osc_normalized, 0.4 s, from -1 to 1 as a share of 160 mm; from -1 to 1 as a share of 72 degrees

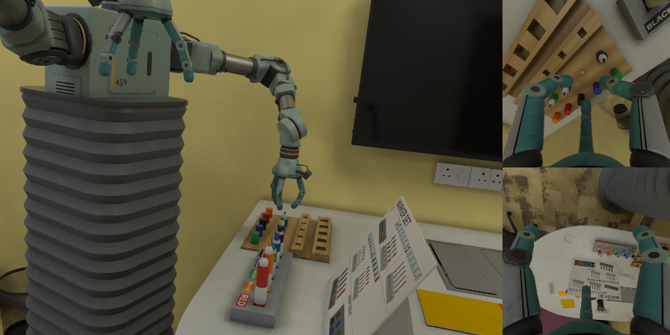R 377 -242 517, 0 0 -100, 0 100 0, 142, tips 0 -82 147, 71 41 147, -71 41 147. L 377 385 136, 0 -1 -100, 12 -99 1, 47, tips 0 31 146, 27 -16 147, -27 -16 147. Base. Camera 957 -818 534, -50 84 -21, 85 52 9

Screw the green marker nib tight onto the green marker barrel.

[0.000, 0.002, 0.000, -0.002, 0.000, 0.000, -1.00, 0.000, 0.000, 0.000, 0.000, 0.000, 0.000, 0.000, 0.000, 0.000, -0.224, 0.552, -0.127, -0.003, 0.000, 0.462, 0.34, 0.000, 0.000, 0.000, 0.000, 0.000, 0.000, 0.000, 0.000, 0.000, 0.000, 0.000, 0.000]
